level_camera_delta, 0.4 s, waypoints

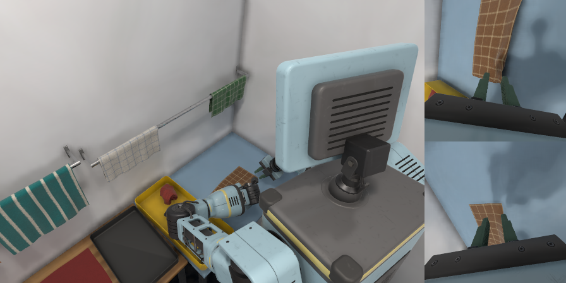R 260 1043 841, -44 85 28, 64 52 -57, 26. L 121 1040 695, -26 84 48, 62 53 -58, 26. Base. Camera 1099, 2 70 72, 100 -2 0

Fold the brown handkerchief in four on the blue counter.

R499500500497506501500 L500495499500494496500 B500500500
